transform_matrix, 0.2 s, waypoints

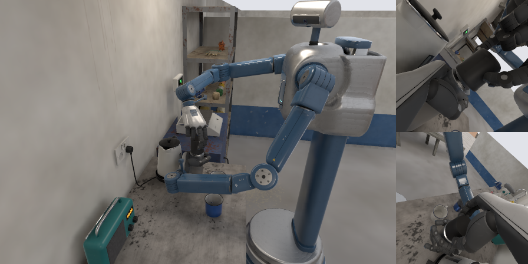R 604 255 248, 1 0 -100, -55 84 -1, 61, tips 20 23 177, 34 104 178, 9 107 178, -15 61 79, -32 59 72. L 559 214 144, -82 -57 -2, -57 82 -4, 1, tips 22 -47 170, 29 -74 174, 6 -64 170, -17 -68 169, -39 -119 156. Camera 406 1386 869, 15 -89 -44, -98 -17 0
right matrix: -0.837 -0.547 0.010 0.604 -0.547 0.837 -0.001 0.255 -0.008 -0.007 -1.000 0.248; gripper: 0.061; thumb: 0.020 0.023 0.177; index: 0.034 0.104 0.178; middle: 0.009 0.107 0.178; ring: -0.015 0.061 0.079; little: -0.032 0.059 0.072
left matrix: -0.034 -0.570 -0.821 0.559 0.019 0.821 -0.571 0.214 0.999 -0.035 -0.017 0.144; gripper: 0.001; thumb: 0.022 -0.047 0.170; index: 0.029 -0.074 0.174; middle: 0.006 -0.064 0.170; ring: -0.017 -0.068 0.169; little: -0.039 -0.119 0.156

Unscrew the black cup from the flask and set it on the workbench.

right matrix: -0.564 -0.826 0.001 0.605 -0.826 0.564 -0.001 0.255 0.000 -0.001 -1.000 0.250; gripper: 0.047; thumb: 0.021 0.052 0.172; index: 0.032 0.090 0.175; middle: 0.009 0.092 0.174; ring: -0.014 0.061 0.080; little: -0.031 0.059 0.072
left matrix: -0.031 -0.571 -0.821 0.558 0.033 0.820 -0.572 0.213 0.999 -0.045 -0.007 0.142; gripper: 0.000; thumb: 0.024 -0.076 0.161; index: 0.028 -0.051 0.164; middle: 0.007 -0.063 0.170; ring: -0.017 -0.066 0.168
